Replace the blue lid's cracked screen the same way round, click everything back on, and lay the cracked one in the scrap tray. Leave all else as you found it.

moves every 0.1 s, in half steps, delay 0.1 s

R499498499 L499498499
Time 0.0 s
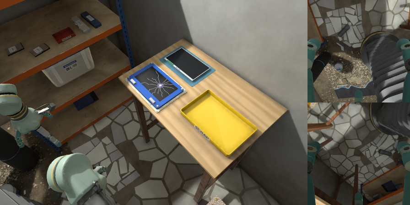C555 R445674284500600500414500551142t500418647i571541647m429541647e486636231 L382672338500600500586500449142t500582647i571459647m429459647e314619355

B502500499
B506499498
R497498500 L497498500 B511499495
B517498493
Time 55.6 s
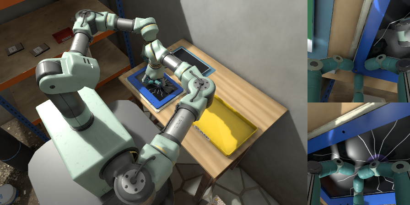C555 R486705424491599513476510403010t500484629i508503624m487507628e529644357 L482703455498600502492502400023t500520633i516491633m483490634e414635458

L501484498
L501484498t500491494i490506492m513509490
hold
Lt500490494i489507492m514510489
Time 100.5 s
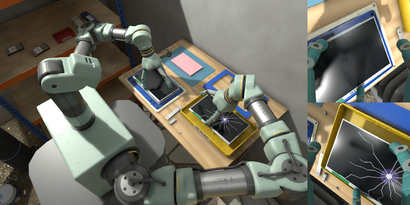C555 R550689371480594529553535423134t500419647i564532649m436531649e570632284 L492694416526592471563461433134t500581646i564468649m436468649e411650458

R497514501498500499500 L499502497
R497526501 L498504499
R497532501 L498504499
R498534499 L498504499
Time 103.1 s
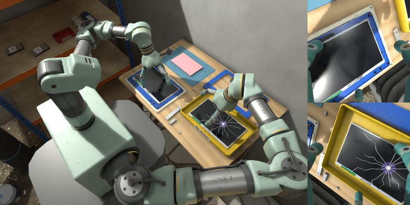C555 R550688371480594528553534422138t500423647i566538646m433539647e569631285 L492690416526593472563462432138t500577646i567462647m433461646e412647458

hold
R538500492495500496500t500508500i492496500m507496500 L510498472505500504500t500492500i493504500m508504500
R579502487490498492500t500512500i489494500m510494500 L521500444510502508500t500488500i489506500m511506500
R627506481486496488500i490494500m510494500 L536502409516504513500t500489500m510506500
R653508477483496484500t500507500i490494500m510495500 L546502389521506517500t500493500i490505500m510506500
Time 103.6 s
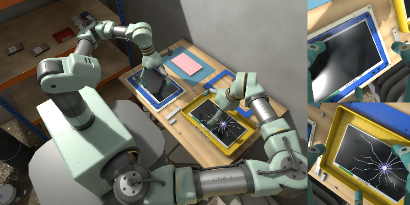C555 R554688371481595526553532422124t500430647i560535647m439535647e569631285 L493690413524593474564464431124t500570647i561465647m440465647e416647458

R664508475481494483500t500505500i489494500m510494500 L551502376523506518500t500496500i490506500m510506500
R667508474479494483500t500505500i489494500m510494500 L551502372525506519500t500496500i490506500m510506500
R667506474479494483500t500506500i490494500m510494500 L549502371525506519500t500494500i490506500m510506500
R660510475479494483500t500507500i490494499m510494500 L547508377523506518500t500492500i490506500m510506500
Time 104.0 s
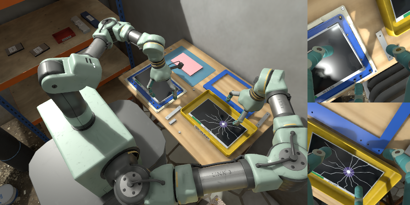C555 R579690367488598516558520421100t500438647i547528647m451528647e569627289 L500691396514598484564479426101t500562647i549472647m451472647e442643453

R632530479479496483500t500508500i490494495m510494498 L537528405521506517500t500491500i490506497m510506496
R598550484481496483500t500509500i490494492m510494494 L524548438519506517500t500491500i490506493m510506492
R553550492t500509500i488493488m510494490 L510546470t500491500i490506489m511506488
R523532497493498491500t500509499i490494490m511494488 L500530489t500491499i489506489m511506490
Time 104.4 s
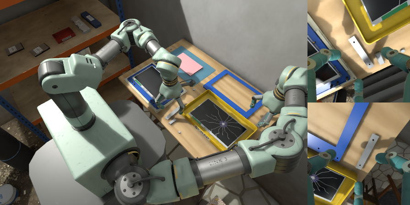C555 R602694363496600505561507421074t500447647i535520642m463521645e567628301 L507694380504600496563495423075t500552647i537479644m464479643e466640441

Rt500511493i492495494m510495491 L497510497t500488492i490505492m509505493
Rt500512489i498498498m503498495 Lt500488489i496502496m503502497
Rt500513487i498499499m502499498 Lt500488488i498501499m503502499
Rt500512492m502499500 Lt500489493i498501500
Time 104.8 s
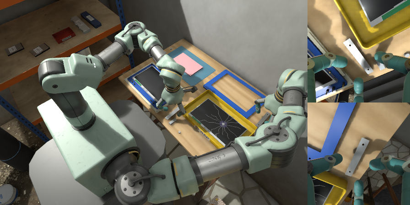C555 R606698363499600502562502421048t500461641i525514633m474515633e567630303 L507698379501600499562498422048t500538640i525485633m475485633e469641438

Rt500507499i496498498m504497498 Lt500492499i493504497m507504497
Rt500504502i487493493m513493493 Lt500505504i498501500m501500500
R495498502t500495502i500500501m501500500 L497498501t500503500
Rt500499497 Lt500500497i502499501
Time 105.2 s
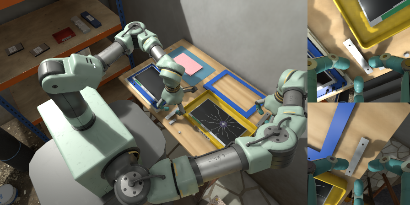C555 R606698363499600502562502421034t500472635i520512630m479512630e567630303 L507698379501600499562498422036t500529635i521488631m479488631e469641438

Rt500502497 Lt500496496
Rm497501502 Lt500496498m499500500
hold
hold
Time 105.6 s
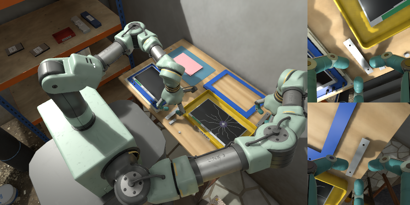C555 R605698363499600502562502421038t500472633i523513633m478513632e567630303 L507698379501600499562498422039t500529633i523487632m477486633e469641438

R497516503499488502500 L495518502500494500500
R496534505497478501500 L495538502500488500500
R498544506497478501500 L494548504500488500500
R498538504 L497542503
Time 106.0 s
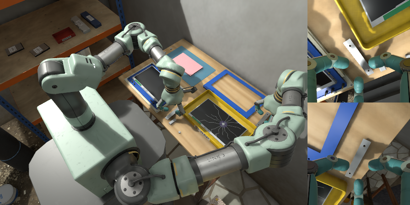C555 R605700364499600502565502424038t500473633i523514633m477513633e567632304 L507700379501600499564498423038t500527632i523487632m477487632e468642438

R497524501 L497524501500496500500
hold
L496502498
hold
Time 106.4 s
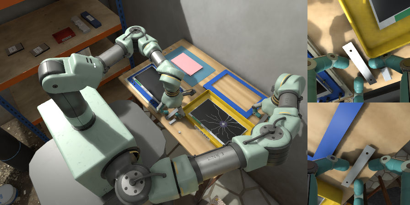C555 R605706364499600501569501428038t500473633i523514633m477513633e566635306 L507706379501600499567498426038t500527632i523487632m477487632e468646439

hold
hold
Rt500509500i492495500m508496500 Lt500492500i493504500m507504500
Rt500512500i489494500m511494500 Lt500488500i490506500m510506500
Rt500506500i494497500m506497500 Lt500489500i490506500m510506500
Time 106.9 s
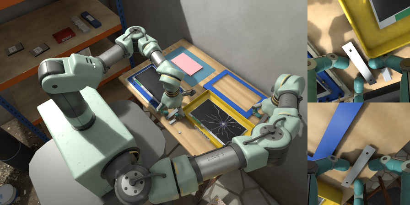C555 R606706364499600501569501428035t500475633i522513633m478513633e566635306 L507706379501600499567498426036t500526632i522487633m477487633e468647439

Rt500501499i497498498m503498498 Lt500502499i499501499m501501499
Rt500501498i498498497m502498497 Lt500501498i498502497m502502497
Rt500503498i496497497m504497497 Lt500500498i498502497m502502497
R496494498t500503498i496497497 L498496499t500496499i495503498m505503498
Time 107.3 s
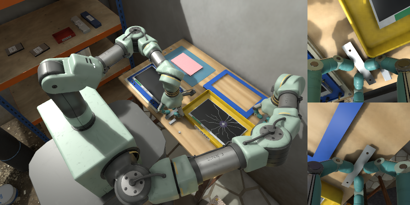C555 R605706364499600501569501428019t500482632i515509632m485509632e566635306 L507706379501600499567498426021t500520632i515491632m484491632e468647439

R496488498t500502499i497498499 L498490499t500498501i499500502m501500502
R494480500t500503499 L498482499t500501501i502499502m498499502
Lt500499500i500501500m501500500
Rm503498499 Lt500498499i498502498m502501498
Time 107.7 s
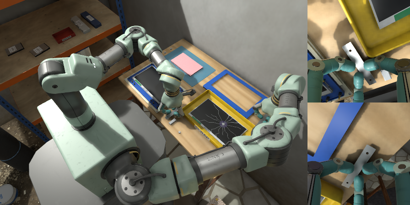C555 R605705364499600501569501428016t500483632i513508631m486508631e566634306 L507705379501600499567498426017t500518632i513492632m487492632e468646439

Rt500503499
Lt500497499i496502498m503502498
R493488501 L497490501
R481460505500502500500 L497464503t500497499
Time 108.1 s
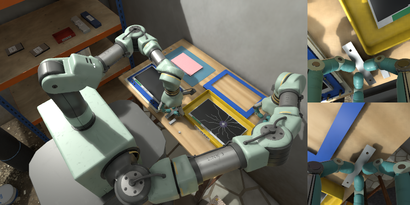C555 R605704364499600501569501428016t500483632i513508631m487508632e566634306 L507704379501600499567498426016t500518632i513493631m487492631e468645439

R455438514 L488444514m503502499
R410442528502504501500 L470444546498502499500
R370462541 L451460577
R342484551502504501500 L437478604498504499500
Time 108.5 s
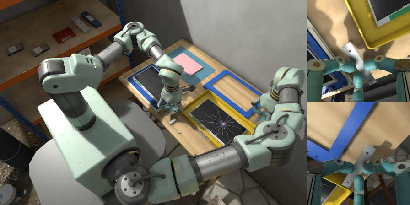C555 R600697366499600501569502427016t500483632i513508631m487508632e566629304 L506698381501600499567498425015t500518632i512492631m488492631e466641440

R332494556502504501500 L431490614t500496498i497503498
R329496557502504501500 L429496618
R330496555501504503500 L427498617499502497500
R332496554501504503500 L427498617
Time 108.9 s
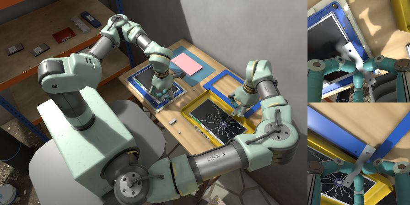C555 R576696374499600502567502426016t500483632i513508631m487508632e566626304 L496696398502600498565497424014t500517632i512492631m488492631e448638451

R332498556501506503500 L427498617498504499500
R330498555 L429496618
R330498555502506501500 L430496616500504500500
R331498553 L430496616
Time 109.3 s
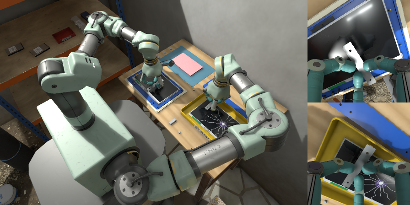C555 R553696382498600502566503425016t500483632i513508631m487508632e563625313 L486696414502600497564496424014t500517632i512492631m488492631e425637457

R331498553501504503500 L431498614501502498500
R332498554501504503500 L430498616501502498500
R343504549501504503500 L437504606
R373524540504504502500 L452524580500502500500
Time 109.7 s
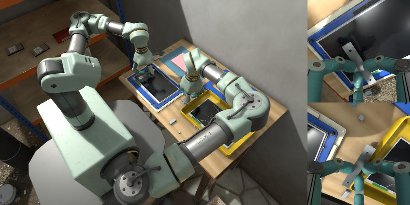C555 R523696392498600503564504423016t500483632i513508631m487508632e556626328 L474696435503600496563495423014t500517632i512492631m488492631e405636458

R409538527 L469540548500502500500
R450536512 L485536520t500496498i496503498m503503498
L496520505
Lt500495498i495504497m505504497
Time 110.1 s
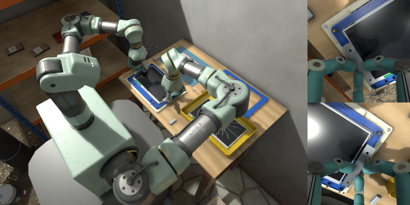C555 R506700398497600504562505422016t500483632i513508631m487508632e548630339 L468701446503600495562494422014t500517632i512493632m488492632e396639457

Lt500494497i494504496m506504496
hold
hold
hold
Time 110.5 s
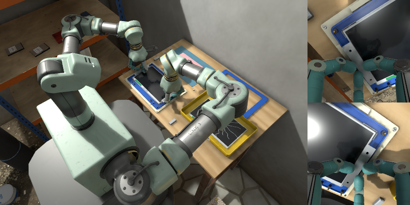C555 R505701398497600504562505422016t500483632i513508631m487508632e548631340 L468702446503600496562495422011t500516633i510493631m490493631e396639457

hold
R504496495 L502496494
hold
hold
hold
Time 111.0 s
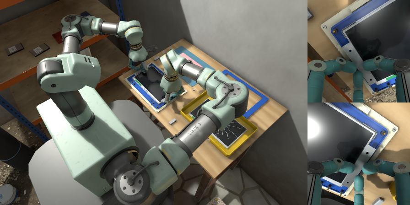C555 R505701398497600504562505422016t500483632i513508631m487508632e548631340 L468702446503600496562495422011t500516633i510493631m490493631e396639457

hold
R498500499500502500500 L499498497500502500500
R498502499501504498500 L498500499500504500500
R498504499
R499504497 L497502501
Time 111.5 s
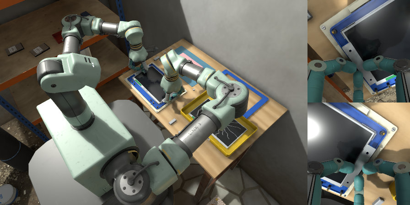C555 R505702398497600504561505421016t500483632i513508631m487508632e548631340 L468702446503600496561495421011t500516633i510493631m490493631e396639457

L497500497
R500500500
R498498499 L500498496
R496498498 L503500499
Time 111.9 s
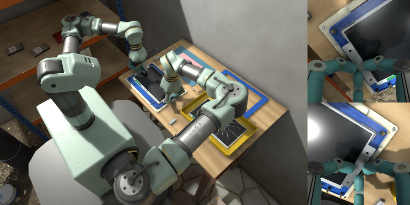C555 R505702398498600505561505421016t500483632i513508631m487508632e548631340 L468702446503600496561495421011t500516633i510493631m490493631e396639457

R497500497
L501500498
Rt500504498i497498498m503497498 L499500497
R502500496
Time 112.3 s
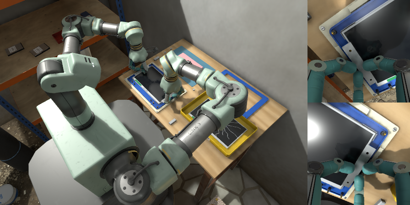C555 R505703398498600505561505421016t500483632i513508631m487509632e548631340 L468703446503600496561495421011t500516633i510493631m490493631e396639457

R501500498
hold
hold
R499498497
hold
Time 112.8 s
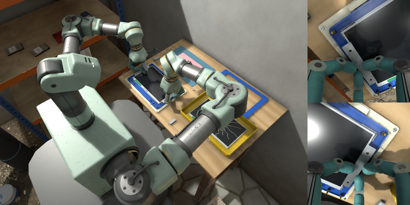C555 R505703398498600505561505421016t500483632i513508631m487509632e548631340 L468703446503600496561495421011t500516633i510493631m490493631e396639457

hold
R499502497 L499502497
R499508497 L499508497
R499512497 L499514497
R500514496 L499516497
R500516496
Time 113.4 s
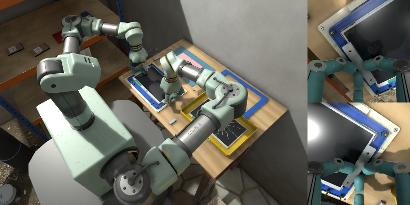C555 R505704398498600505561505421015t500484632i513508631m487509631e548632340 L468704446504600496561494421011t500516632i510493631m490493631e396640457

hold
hold
hold
R499504497t500502500i499498500m501498500 L498504499t500496499i497504498m503504498
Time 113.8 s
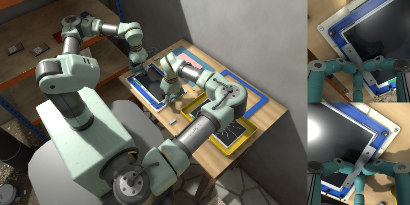C555 R505704398498600505561506421015t500483631i512508631m487509630e548632340 L468704446504600496561494421011t500516631i509492630m490492630e396640457

R499498497t500495501i506502501m495502501 L498498499t500504501i506499501m495499501
R499496497t500487503i513506502m487506502 L499496497t500512502i515494502m486493502
Rt500485502i515508502m485507502 L499496497t500516503i518492502m482491502
Rt500483503m488506502 Lt500516503i515492501
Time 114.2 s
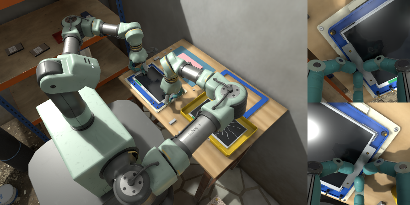C555 R505704398498600504561505421022t500482630i516510631m484510631e548632340 L468704446504600495561494421018t500519631i514491631m486491631e396640457

Rt500488502 Lt500513503
Rt500491501 Lt500510502i503498500
Rt500494501 Lm499500500
Rt500497501 Lt500504500
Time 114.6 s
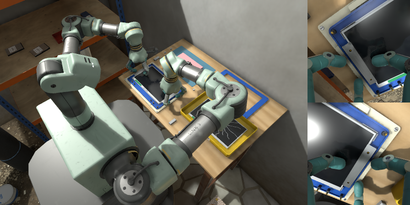C555 R505704398498600505561505421049t500465633i527516633m472516633e548632340 L468704446504600496561494421050t500534633i528484632m473484633e396640457

R503494497t500499501 L502494496t500501500
R513470495t500501501 L509470493
R532446492e513474479 L525446491t500498500
R572444484t500504500 L564444481502500501500t500496499
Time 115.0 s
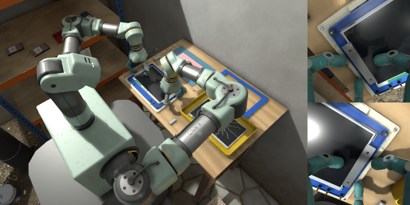C555 R506703398498600505561505421051t500463633i527516633m472516633e548631340 L468703446503600495561494421052t500537633i528484632m472484633e396640457

R612462475498500499500t500504499 L603462471t500495499
R645484469 L635482463
R659496466 L649494460502500501500t500498500
R662498465 L651496459
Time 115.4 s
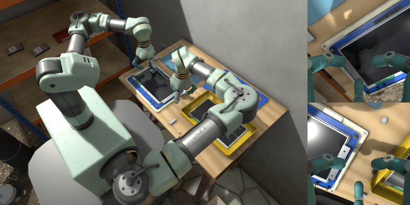C555 R519696396498600504561504421048t500467633i527516633m472516633e554627332 L481696443503600496561495421049t500533632i528484632m472484633e410636458

R660498465498498499500 L650496458
R658496464 L648496457503500499500
R660496465 L648498457
R660496465 L650498458
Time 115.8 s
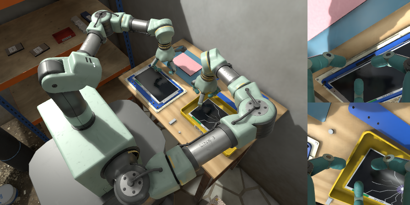C555 R545696391498600503561504421048t500467633i527516633m472516633e560627320 L504696437502600496561496421048t500532632i528484632m472484633e434636455

R662498464 L650498458502498501500
R660498465 L650498458
R660498465499500497500 L647496459
R655496467 L644496460503500499500
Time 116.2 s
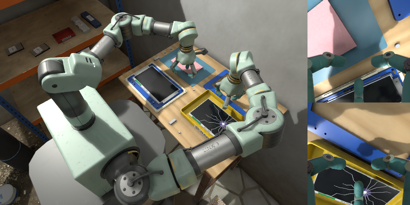C555 R567696386498600503562504421048t500467633i527516633m472516633e563627314 L525696431502600497561497421048t500532632i528484632m472484633e458635446

R648498466 L639498463
R624516473499498497500 L615516468503500499500
R594538476 L586538475503500499500
R556542486 L549542486
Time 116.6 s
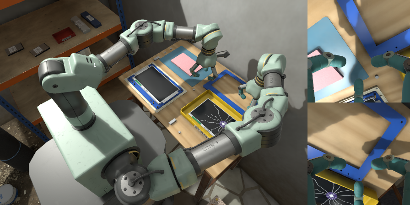C555 R594697381498600502561503421048t500467633i527516633m472516633e562630317 L551697425501600498561498421048t500532632i528484632m472484633e479635429

R527528492
hold
hold
hold
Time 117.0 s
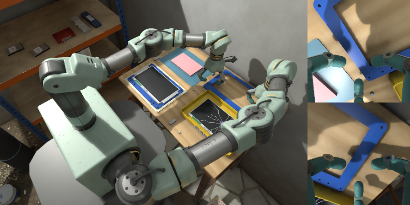C555 R602702379498600502562503422048t500467633i527516633m472516633e561635321 L557702423501600498562498421048t500532632i528484632m472484633e486639421

hold
hold
hold
R492496499 L493498501
R489496500
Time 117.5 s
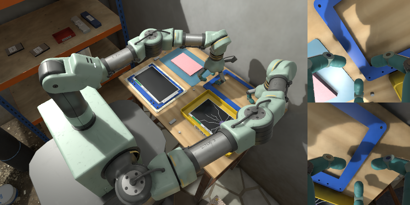C555 R602703379499600502562502422048t500467633i527516633m472516633e561635321 L557702423501600499561498421048t500532632i528484632m472484633e485639421

hold
hold
hold
L496500498
R497504497 L496506498500498500500
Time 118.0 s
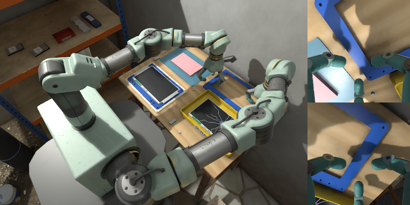C555 R601702379499600502562502422048t500467633i527516633m472516633e561635321 L557702423501600499561498421048t500532632i528484632m472484633e485639421

R499512497498500499500 L496514498
R499518497 L496518498
R496520498 L496518498
L494512500
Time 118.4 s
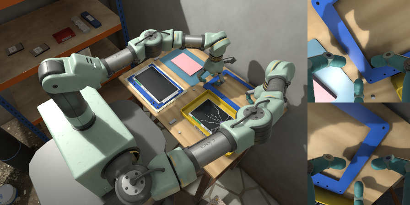C555 R602705379499600501562502422048t500467633i527516633m472516633e561636322 L557705423501600499562498422048t500532632i528484632m472484633e485640421

L494506498
hold
hold
hold
hold
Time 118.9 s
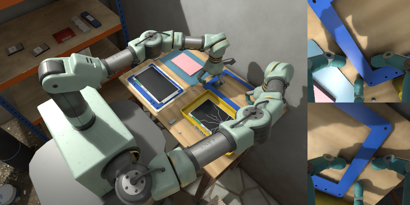C555 R602706379499600501562501422048t500467633i527516633m472516633e560637322 L557706423501600499562498422048t500532632i528484632m472484633e485641421

Rt500504500i497498500m504498500 Lt500497500i496502500m504502500
Rt500511500i490494500m510494500 Lt500489500i489506500m510506500
Rt500511500i490494500 Li490506500m510506500
Rt500507500i494496500m505497500 Lt500494500i492505500m506503500
Rt500499500i496497500m505497500 Lt500501500m505503500
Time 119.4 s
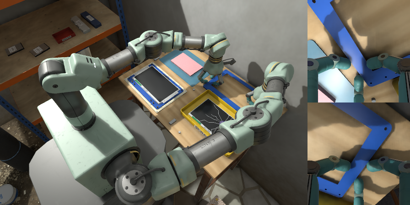C555 R602706379499600501562502422032t500476633i520512633m479512633e560637322 L557706423501600499562498422032t500524633i520488633m479488633e485641421

Rt500503498i496497497m505497497 L496498500t500497498i496503497m504503497
hold
R494494498t500506498i496497497m504497497 L496494498t500495498m503503498
R494490498t500505498i497497498m502497498 L496490498
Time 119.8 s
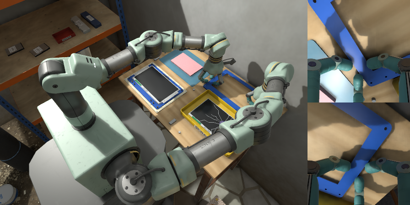C555 R602706379499600501562502422026t500476633i517511632m483511632e560637322 L557706423501600499562498422026t500524632i516489632m483489632e485641421

R496486498 L496486500i499503499
R496482498i498496498m502496498 L496482500i499504499m502504498
R496478498 L494478500
R494476498 L494478500
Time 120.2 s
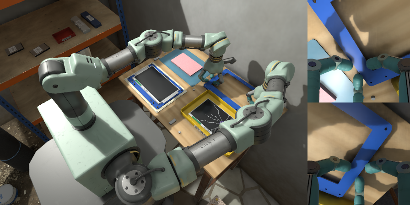C555 R602704380499600501562502422026t500477633i517511632m483511632e560636322 L557705423501600499562498422026t500523633i516489632m483489632e485640421

L494482498
R495488496 L496488498i497503498m503503498
hold
hold
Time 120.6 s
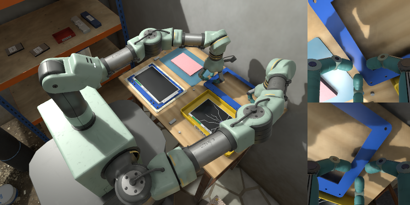C555 R602702380499600501562502422026t500477633i517511632m484511632e560635322 L557702423501600499562498422026t500523633i516489632m484489632e485639422

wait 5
R495496496
hold
hold
hold
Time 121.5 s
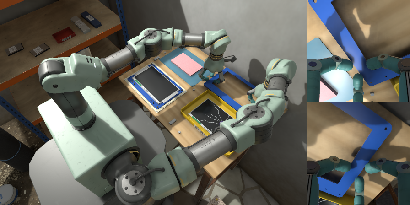C555 R602702379499600501562502422026t500477633i517511632m483511632e560635321 L557702423501600499562498422025t500523633i516489632m484489632e485639421

R480470500 L481470503
R462448504 L463448506
R427444509 L428444511e437470569
R396462515 L394462516e411486593
R368484521i497497498m503497498 L366484520
